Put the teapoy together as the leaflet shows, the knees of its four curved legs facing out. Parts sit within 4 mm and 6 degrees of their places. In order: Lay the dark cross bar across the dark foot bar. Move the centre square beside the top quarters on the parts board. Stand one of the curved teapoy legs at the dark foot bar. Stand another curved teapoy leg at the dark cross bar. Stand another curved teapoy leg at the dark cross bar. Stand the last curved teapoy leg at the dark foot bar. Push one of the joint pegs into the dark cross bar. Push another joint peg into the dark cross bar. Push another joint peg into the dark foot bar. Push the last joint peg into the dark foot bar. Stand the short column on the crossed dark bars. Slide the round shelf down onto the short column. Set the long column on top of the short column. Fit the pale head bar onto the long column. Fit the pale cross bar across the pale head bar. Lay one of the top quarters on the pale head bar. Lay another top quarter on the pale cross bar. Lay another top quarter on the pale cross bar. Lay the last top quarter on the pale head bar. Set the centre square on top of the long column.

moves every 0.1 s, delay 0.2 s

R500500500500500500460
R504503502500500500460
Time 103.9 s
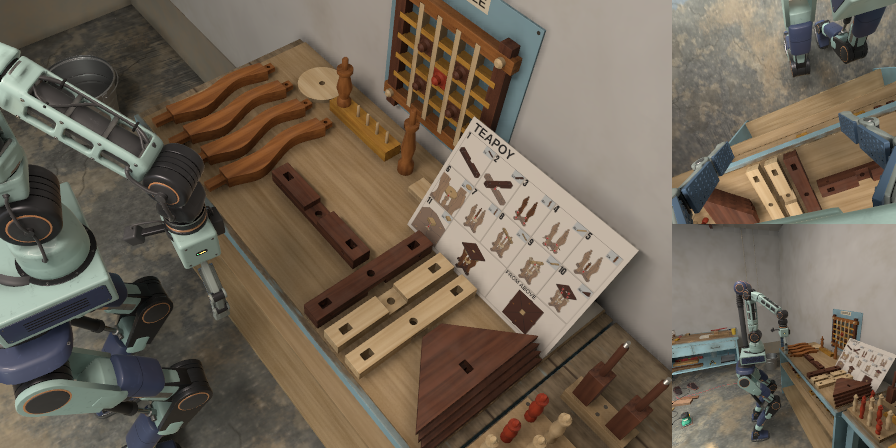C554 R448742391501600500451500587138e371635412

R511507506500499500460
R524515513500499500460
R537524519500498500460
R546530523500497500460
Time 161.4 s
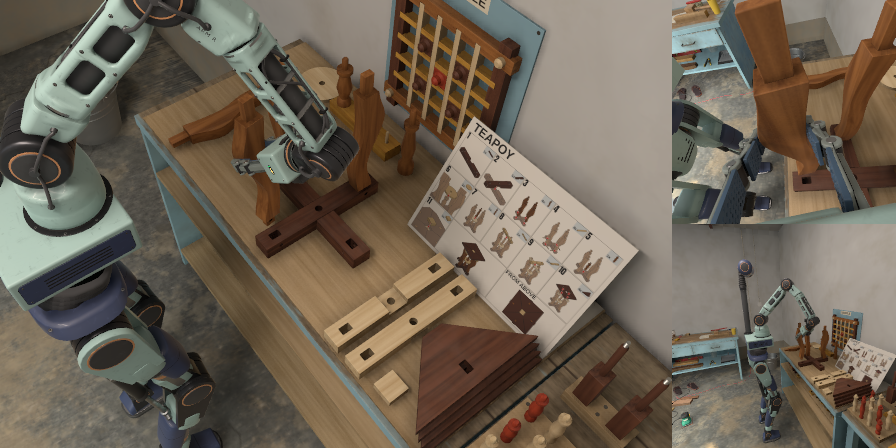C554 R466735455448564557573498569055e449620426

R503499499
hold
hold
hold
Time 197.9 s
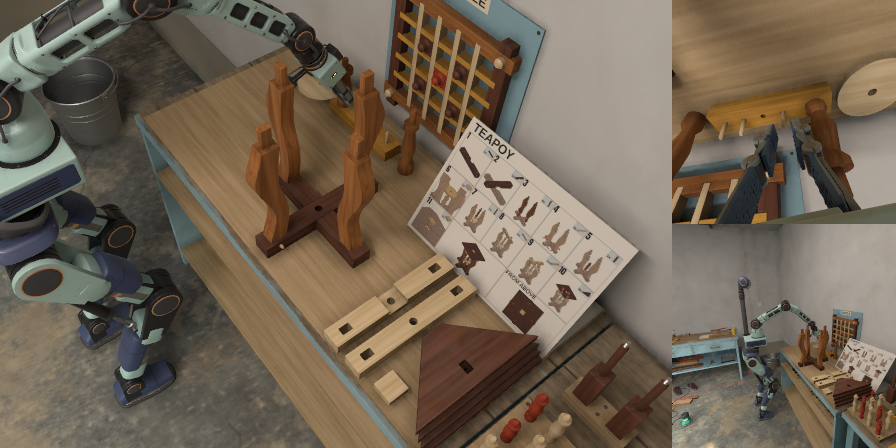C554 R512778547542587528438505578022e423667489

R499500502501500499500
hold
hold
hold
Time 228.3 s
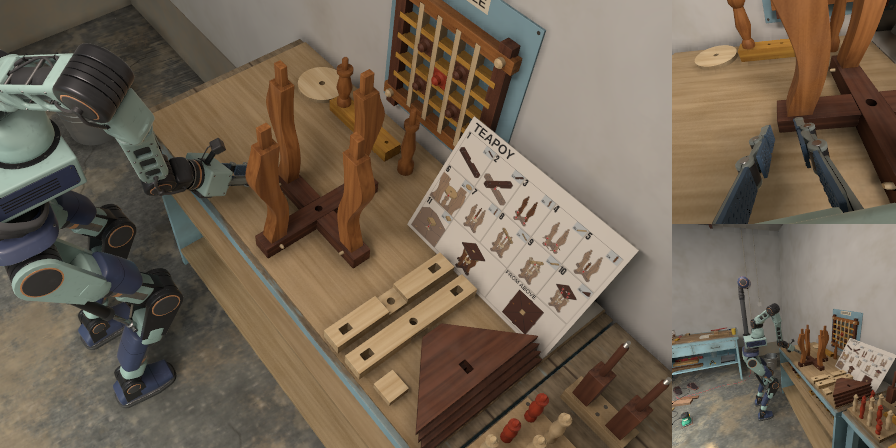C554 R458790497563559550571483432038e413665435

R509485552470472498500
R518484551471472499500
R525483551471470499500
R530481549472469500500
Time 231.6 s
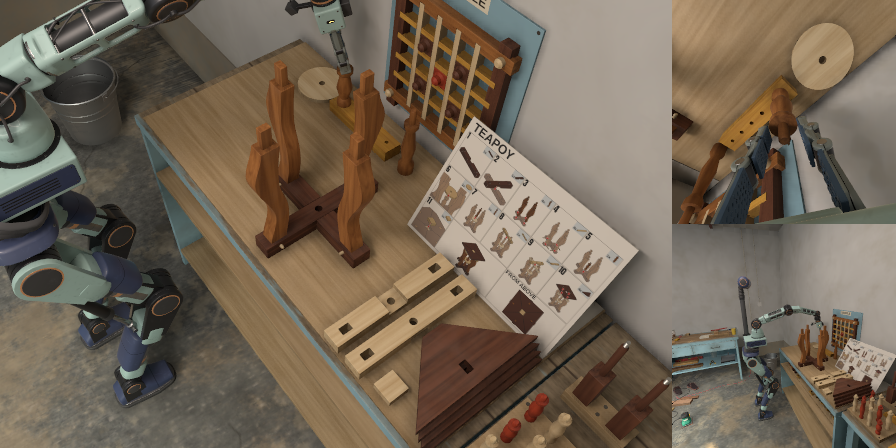C554 R508762563525597504486500599040e424679505

hold
hold
hold
hold
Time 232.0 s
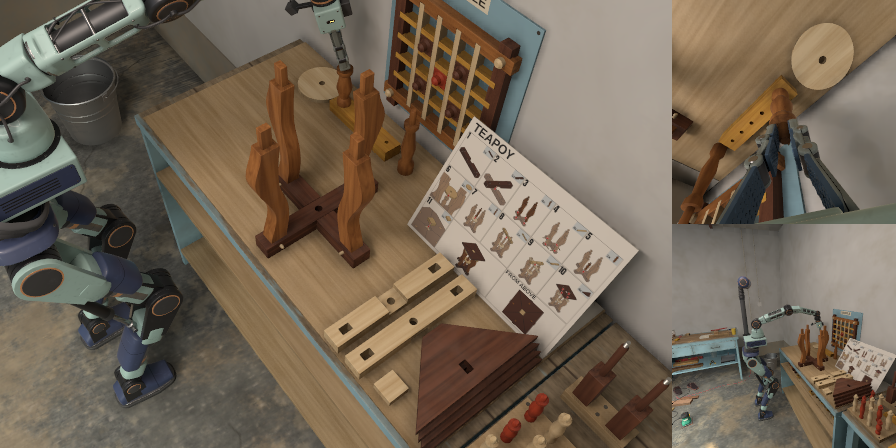C554 R508762563525597504486500599016e424679506

hold
hold
R500496500
R500490500
R500481500
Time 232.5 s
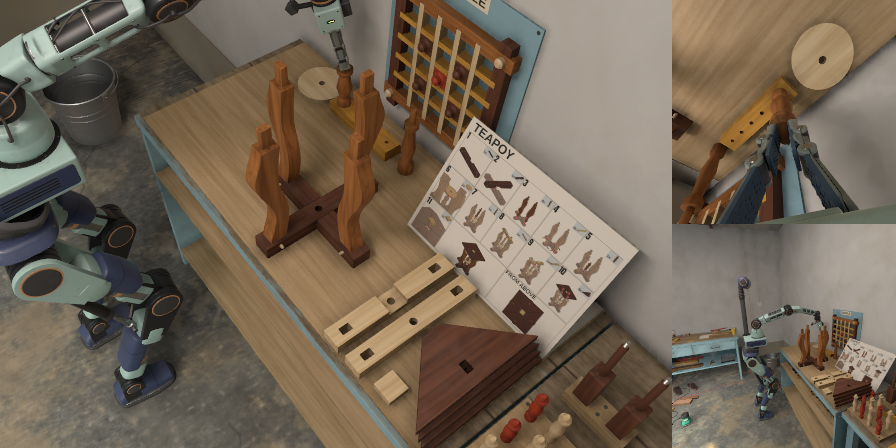C554 R508762563525597504486500599015e424679506

R500475499
R499473491e498486490
R497474480499501500500e498479481
R496477463499502501500e495471471
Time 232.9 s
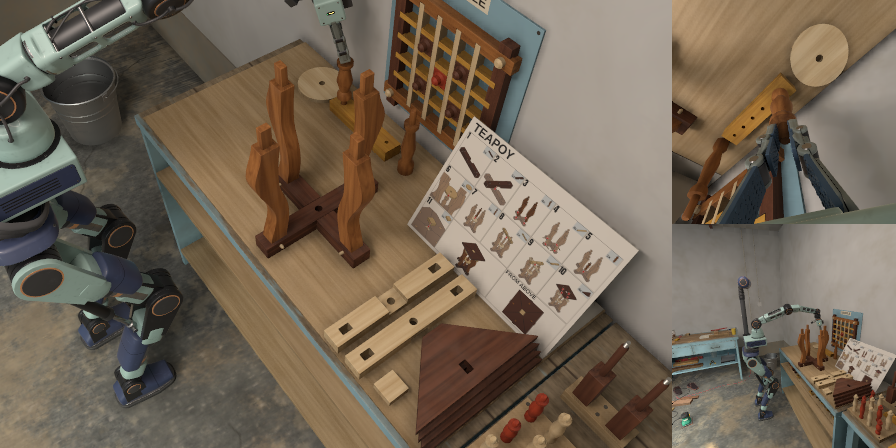C554 R508755563525597504487500599015e423676505

R494481450499502501500e492465463
R493485442499503501500
R491486440500503501500
R490487440500503501500
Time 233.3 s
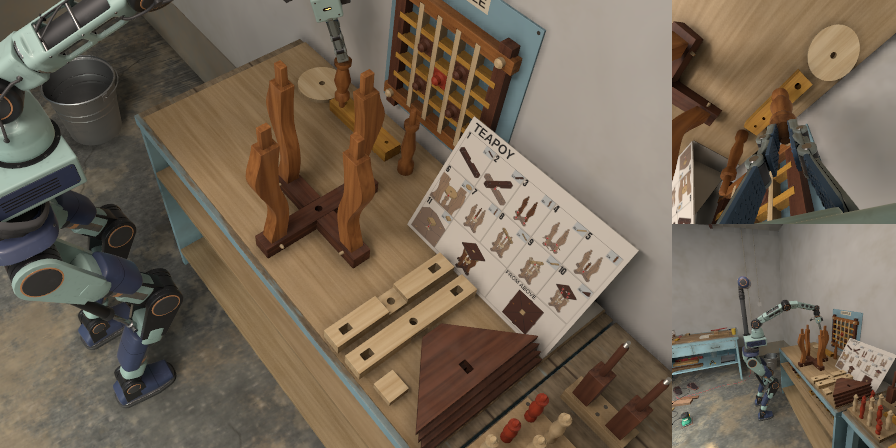C554 R506745549525597502489501599015e421664493

R490487438499503501500
R491487440499504502500
R491487439500504502500e482482467
R491486439500504501500e480483467
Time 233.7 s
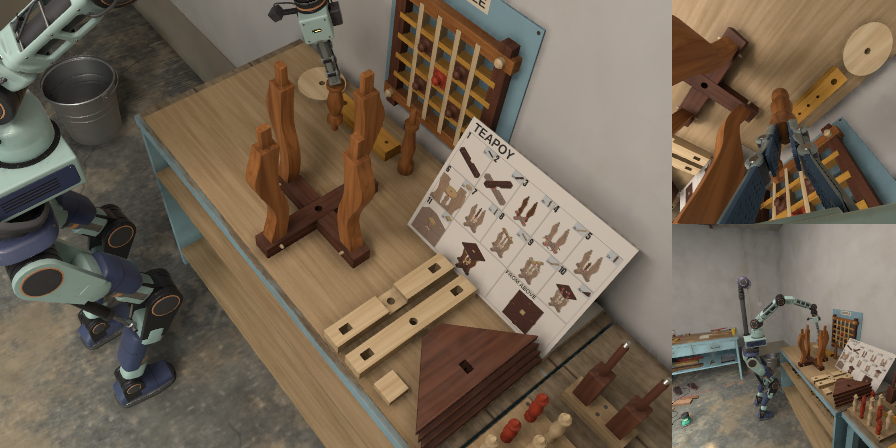C554 R502740522525597501493501600015e413650476

R491487440500505500500
R492491442500505500500
R492497447500505500500
R494511459500504500500
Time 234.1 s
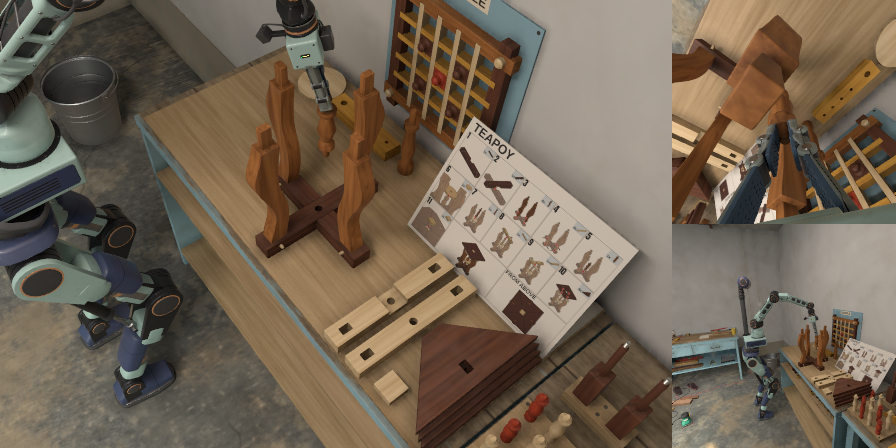C554 R497734496524597499500501600015e403642463

R496524472500503500500
R498533486500502500500
R499535495
R499528500e510509497
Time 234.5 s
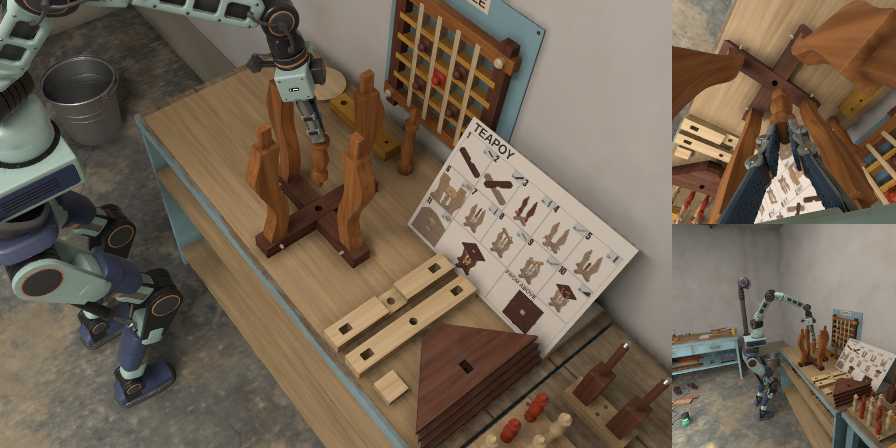C554 R494737478524597499505500600015e399640456

R500516501
R500507500
hold
hold
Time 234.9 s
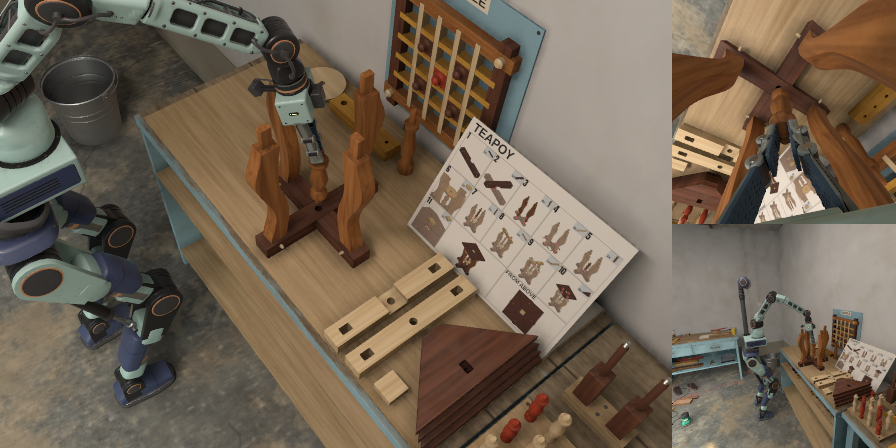C554 R494750476524597498506500600015e403643454

hold
R499502500
R499506499500500499500
R499508499
R499509499500500499500
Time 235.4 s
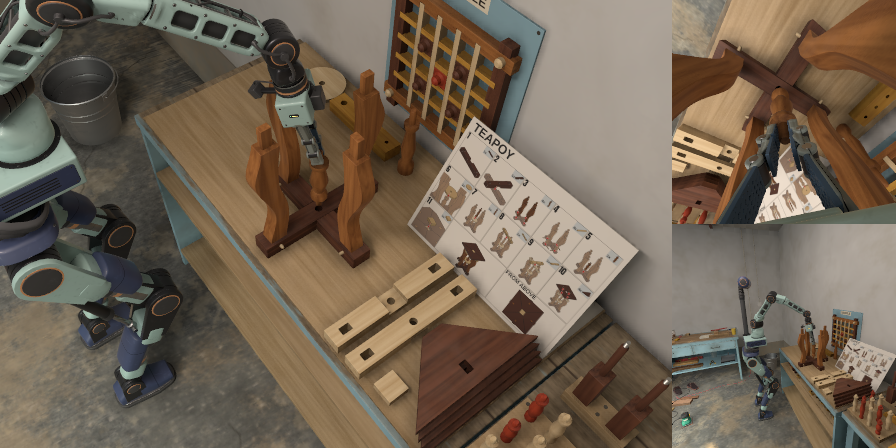C554 R494751476524597499506500600015e403643454

R499511500
R500513500
R500515500
R500516499
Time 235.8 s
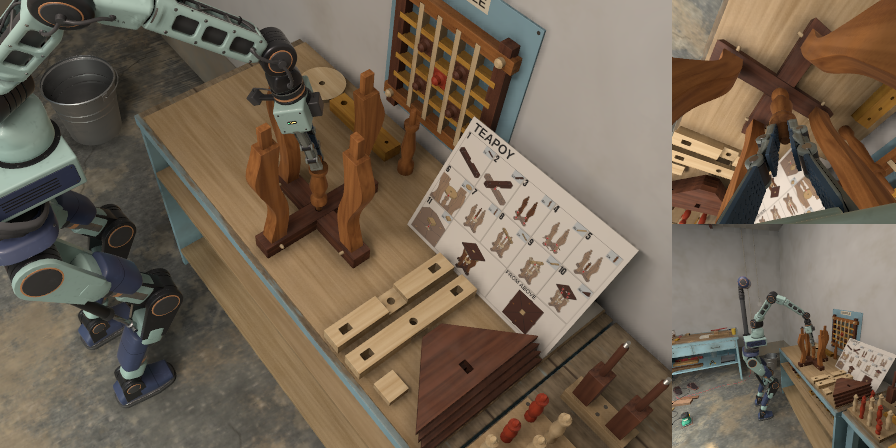C554 R494755476526597499506500600015e404644454

R500512499
R500509500
R500505501
hold
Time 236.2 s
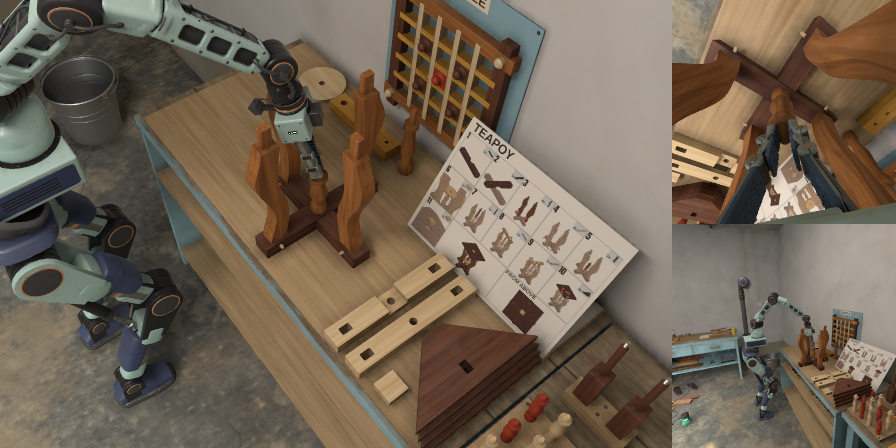C554 R494762475526597499506500600015e406646454

hold
R499502500500500501519
R499501500
hold
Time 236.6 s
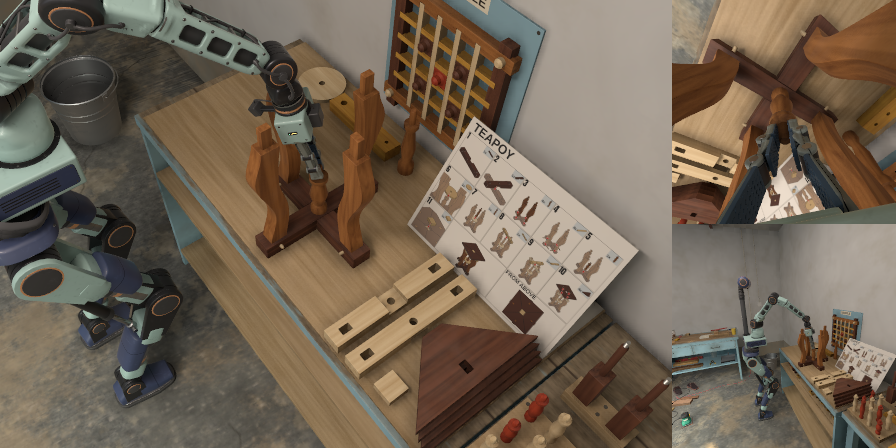C554 R494762476526597498506500600015e407646455

R500499500
hold
hold
R500493500
R500483500
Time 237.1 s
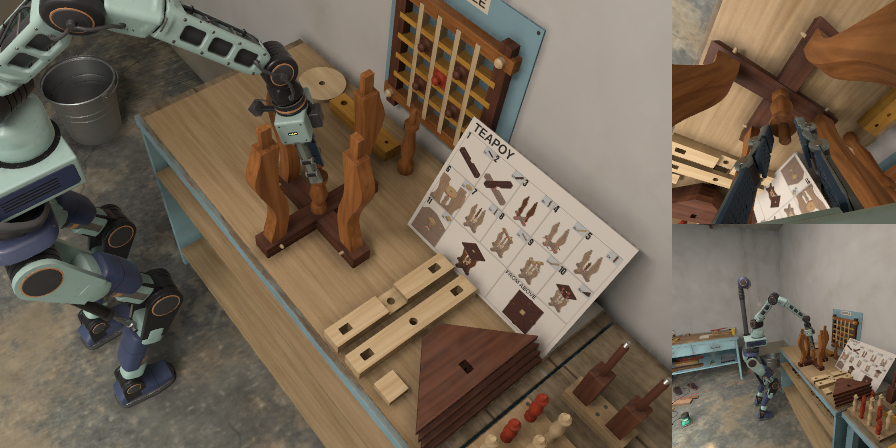C554 R494762476525597498507500600034e407646455

R500469500
R500458500e483486497
R500451501e482486498
R501452503500499500540
